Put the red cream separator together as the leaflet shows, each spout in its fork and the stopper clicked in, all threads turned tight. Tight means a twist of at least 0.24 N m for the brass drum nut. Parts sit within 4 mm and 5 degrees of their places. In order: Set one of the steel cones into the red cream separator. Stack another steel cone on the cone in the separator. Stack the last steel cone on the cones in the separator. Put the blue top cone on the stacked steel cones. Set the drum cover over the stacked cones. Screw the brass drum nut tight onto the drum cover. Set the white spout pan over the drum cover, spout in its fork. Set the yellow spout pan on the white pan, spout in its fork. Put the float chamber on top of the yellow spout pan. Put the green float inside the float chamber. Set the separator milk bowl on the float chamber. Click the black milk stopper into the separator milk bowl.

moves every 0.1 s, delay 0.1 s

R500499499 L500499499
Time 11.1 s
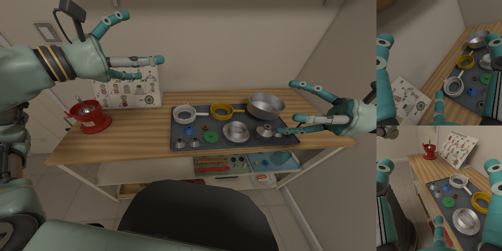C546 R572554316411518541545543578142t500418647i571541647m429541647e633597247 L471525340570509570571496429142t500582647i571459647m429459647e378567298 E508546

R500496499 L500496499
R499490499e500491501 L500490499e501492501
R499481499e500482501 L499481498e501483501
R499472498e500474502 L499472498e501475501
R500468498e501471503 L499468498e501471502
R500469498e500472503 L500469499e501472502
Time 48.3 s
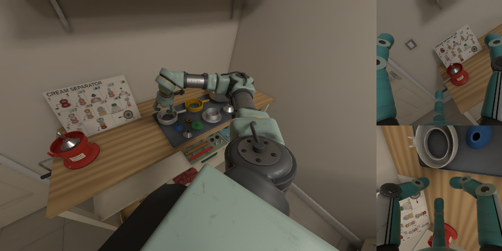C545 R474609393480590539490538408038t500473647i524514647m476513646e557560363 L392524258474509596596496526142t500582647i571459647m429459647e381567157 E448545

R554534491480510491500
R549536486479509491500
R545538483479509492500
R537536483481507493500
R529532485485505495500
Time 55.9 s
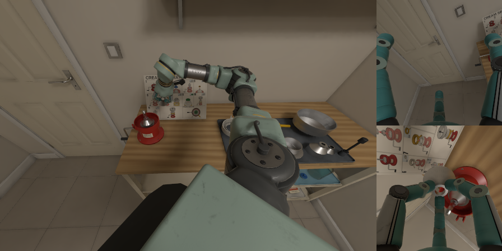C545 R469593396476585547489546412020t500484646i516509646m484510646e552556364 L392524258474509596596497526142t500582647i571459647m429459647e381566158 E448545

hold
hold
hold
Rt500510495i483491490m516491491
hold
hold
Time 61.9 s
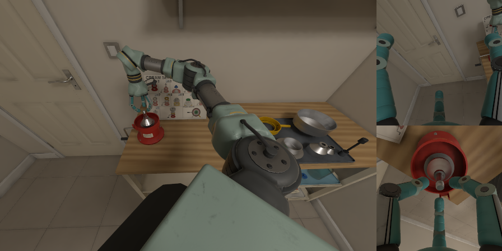C545 R445598386498600500520500402037t500473646i523513646m477513646e513548364 L392524258474509596596496526142t500582647i571459647m429459647e382566157 E448545

R534494523522481509500
R544507529528475509500
R554515533531470505500
R559516533532468500500
R559514531529469495500
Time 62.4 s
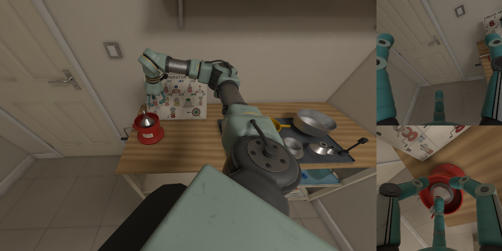C545 R463600399483592535552539424037t500473646i523513646m477513646e542553366 L392524258474509596597497526142t500582647i571459647m429459647e381566157 E448545

R554511526524473491500
R542507519517480491500
R530504513511486492500
R517501506506492495500
hold
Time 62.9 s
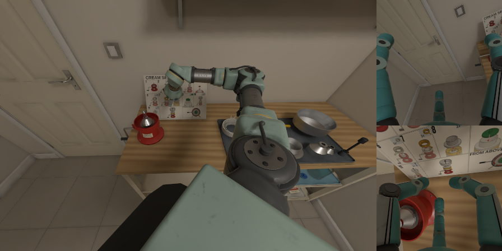C545 R480603408479583552576547455037t500473646i523513646m477513646e561554362 L392524258474509596596497526142t500582647i571459647m429459647e381566158 E448545

hold
hold
hold
B495497495
B487492488
B477487479
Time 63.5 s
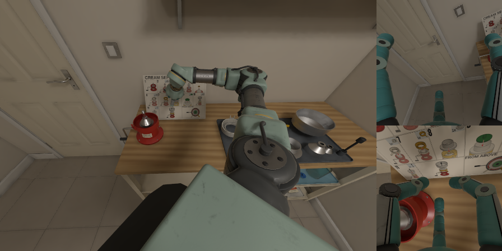C545 R482603408480583552577546456037t500473646i523513646m477513646e562554362 L392525258475509596596496526142t500582647i571459647m429459647e383566157 E448545

B468483470
R507498500 B460478462
B454475457
B448472452
B443470447
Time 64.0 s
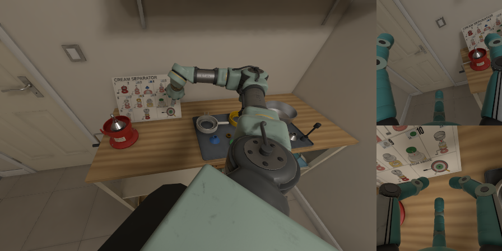C545 R481603408480583552576547455037t500473646i523513646m477513646e562554361 L392524258474509596596497526142t500582647i571459647m429459647e381566157 E448545

B441469444
B440469444
B441469445
B443470447
B447472450
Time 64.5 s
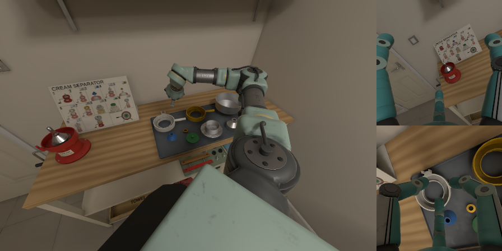C545 R481603408479583552576547455037t500473646i523513646m477513646e561554361 L392524258474509596596497526142t500582647i571459647m429459647e380566157 E448545

B452474455
B459478462
B467482469
B476486477
B485491486
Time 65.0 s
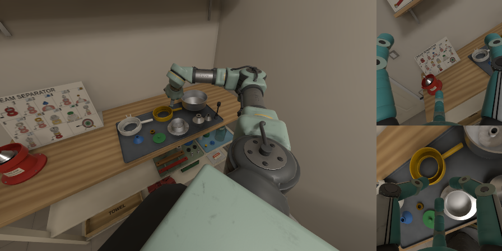C545 R480603409479583552576547456037t500473646i523513646m477513646e559554362 L391524258474509596596497526142t500582647i571459647m429459647e379567157 E448545

hold
hold
hold
hold
hold
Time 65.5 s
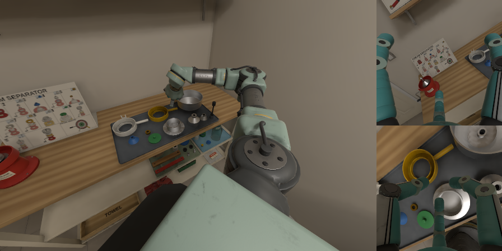C545 R481603408480583552577546455037t500473646i523513646m477513646e562554362 L392525258474509596596496526142t500582647i571459647m429459647e382567158 E448545

hold
hold
hold
hold
hold
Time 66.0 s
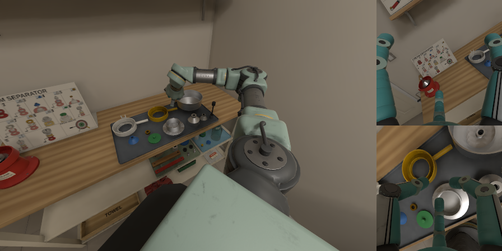C545 R481603409479583552576547455037t500473646i523513646m477513646e561554362 L392524258474509596596497526142t500582647i571459647m429459647e381566158 E448545

hold
hold
R502498499
R507499501500498498500
R514501504500495494500
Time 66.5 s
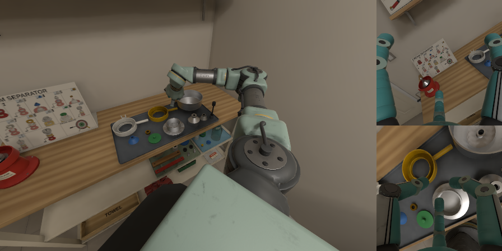C545 R481603409480583552577546456037t500473646i523513646m477513646e562554362 L392524258474509596596496526142t500582647i571459647m429459647e381566158 E448545

R526505508499490489500
R537510511498485484500
R549516515494481479500
R556521516490478476500
R559528515484476476500
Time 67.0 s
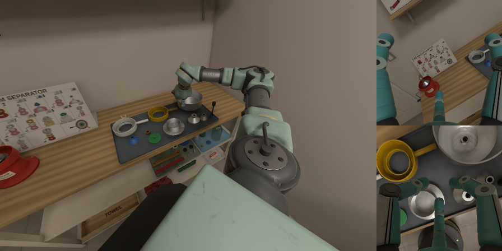C545 R498609414491590543594523473037t500473646i523513646m477513646e568554359 L392524258474509596596497526142t500582647i571459647m429459647e381566158 E448545

R558533513480476478500
R554537511476476481500
R549539509475478484500
R541537506477481488500
R532533504481486491500
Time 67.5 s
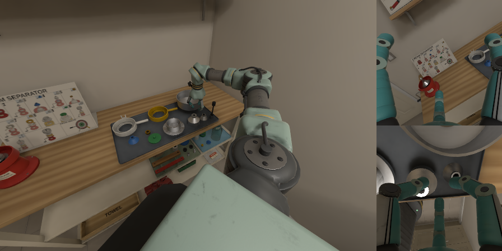C545 R521626418507599509600492505037t500473646i523513646m477513646e564556361 L392524258474509596596497526142t500582647i571459647m429459647e381566157 E448545

R520524502487491495500
R511517500492495497500
R505508499497497499500
hold
hold
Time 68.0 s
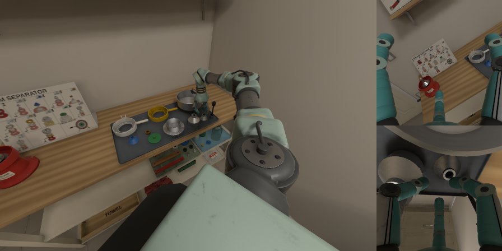C545 R527634418512599497598489515037t500473646i523513646m477513646e558558362 L392524258474509596596496526142t500582647i571459647m429459647e381566157 E448545

hold
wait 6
R501498500
R503498502
R505500505
R508503507
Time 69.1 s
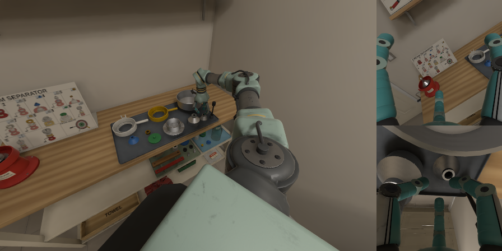C545 R528634419512599498598489515037t500473646i523513646m477513646e558559363 L392524258474509596596497526142t500582647i571459647m429459647e381566157 E448545

R509509508
R508515508
R506520505
R503520503
R501516500
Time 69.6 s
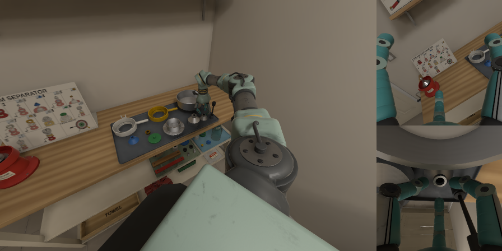C545 R531640423512599497598489515037t500473646i523513646m477513646e554562363 L392524258474509596596497526142t500582647i571459647m429459647e381566157 E448545

R501510499
R501505498
R501501498
hold
hold
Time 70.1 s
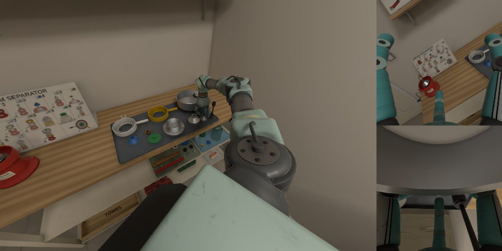C545 R531644423512599498598489515037t500473646i523513646m477513646e553564363 L392524258474509596596497526142t500582647i571459647m429459647e381566157 E448545

R500492499
R500486499
R500479499
R500475498
R501475498
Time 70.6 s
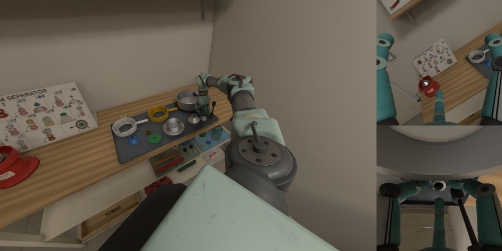C545 R531639423512599498598489515037t500473646i523513646m477513646e555561363 L392524258474509596596497526142t500582647i571459647m429459647e381566157 E448545

R501479498
R500486498
hold
hold
hold
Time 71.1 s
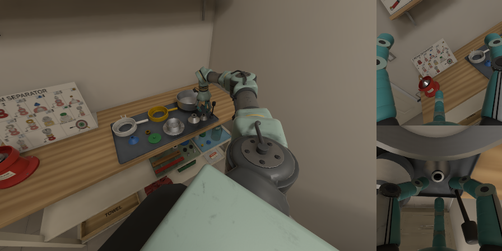C545 R531633423512599498598489515037t500473646i523513646m477513646e556559363 L392524258474509596596497526142t500582647i571459647m429459647e381566157 E448545

R500502499
R500507499
R500513499
R501518498500501500500
R501520498
R500519498
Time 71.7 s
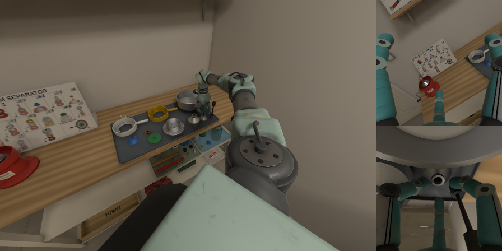C545 R531639423512599497598489515037t500473646i523513646m477513646e554562363 L392524258474509596596497526142t500582647i571459647m429459647e381566157 E448545

R500514499
R500508499
hold
hold
hold
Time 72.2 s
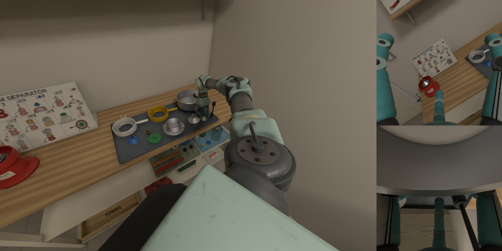C545 R531644423512599497598489514037t500473646i523513646m477513646e553564363 L392524258474509596596497526142t500582647i571459647m429459647e381566157 E448545

R500493498
R500486498
R501479498
R501475498
R501475498
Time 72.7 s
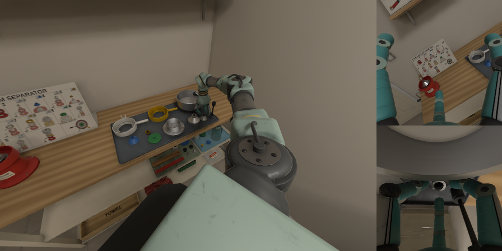C545 R531639423512599497598489514037t500473646i523513646m477513646e555561363 L392524258474509596596497526142t500582647i571459647m429459647e381566157 E448545

R500479499
R500486499
hold
hold
hold
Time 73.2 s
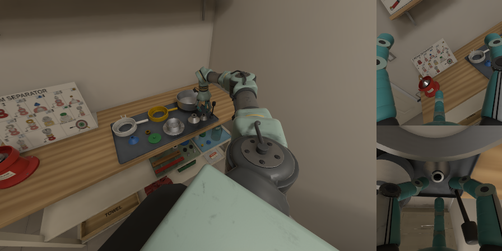C545 R531633423512599497598489514037t500473646i523513646m477513646e556559363 L392524258474509596596497526142t500582647i571459647m429459647e381566157 E448545

R500502498
R500507498
R500513498
R501518498500499499500
R500520498
R500519498
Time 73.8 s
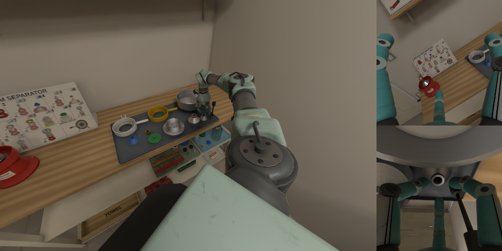C545 R531639423512599497598488515037t500473646i523513646m477513646e554562363 L392524258474509596596497526142t500582647i571459647m429459647e381566157 E448545

R500513499
R501508499
hold
R500500498
hold
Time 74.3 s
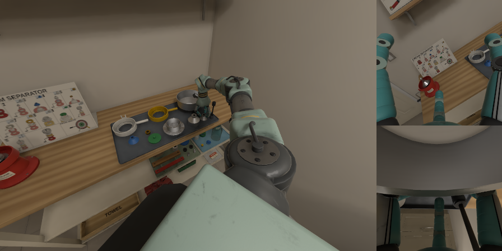C545 R531644423513599497598488515037t500473646i523513646m477513646e553564363 L392524258474509596596497526142t500582647i571459647m429459647e381566157 E448545

hold
hold
R501492498
R501486498
R500478499
R500475499
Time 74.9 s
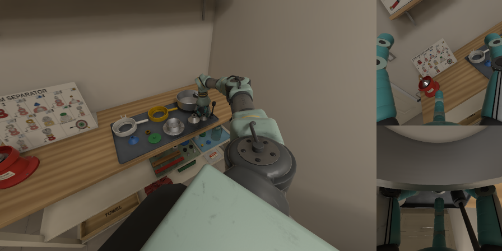C545 R531642423513599497598488515037t500473646i523513646m477513646e554562363 L392524258474509596596497526142t500582647i571459647m429459647e381566157 E448545

R500475499
R501479498
R500486498
hold
hold
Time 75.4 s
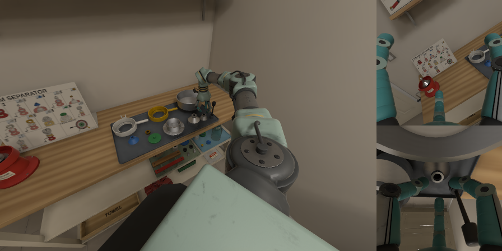C545 R531633423513599497598488515037t500473646i523513646m477513646e556559363 L392524258474509596596497526142t500582647i571459647m429459647e381566157 E448545

hold
R500502499
R500507499
R500514499
R500518499501500501500
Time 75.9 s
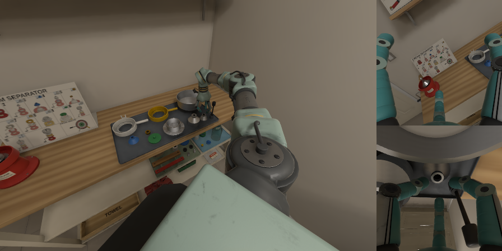C545 R531636423513599497598488515037t500473646i523513646m477513646e555560363 L392524258474509596596497526142t500582647i571459647m429459647e381566157 E448545

R500520498
R500519498
R500513498
R500508499500501500500
hold
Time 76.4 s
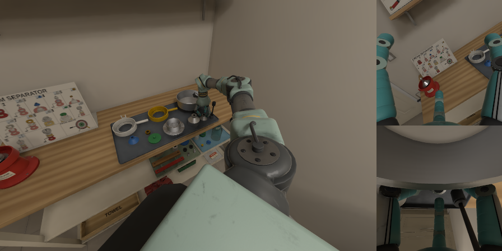C545 R531644423512599498598489515037t500473646i523513646m477513646e553564363 L392524258474509596596497526142t500582647i571459647m429459647e381566157 E448545

hold
hold
R500492498
R501486498
R501478499
R501475499
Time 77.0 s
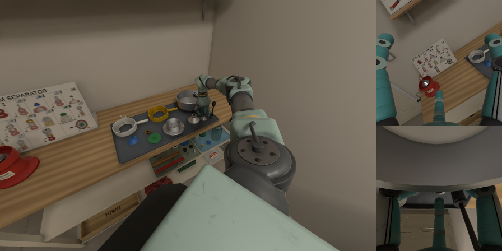C545 R531642423512599498598489514037t500473646i523513646m477513646e554562363 L392524258474509596596497526142t500582647i571459647m429459647e381566157 E448545

R500475499
R500479498
R500486498
hold
hold
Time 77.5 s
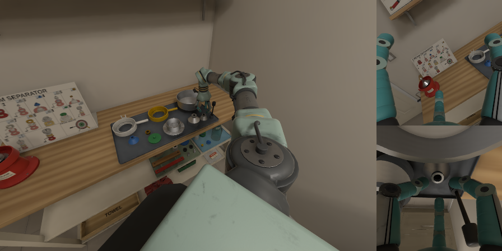C545 R531633423512599498598489514037t500473646i523513646m477513646e556559363 L392524258474509596596497526142t500582647i571459647m429459647e381566157 E448545

hold
R501502498
R500507498
R500514498500499500500
R500518498
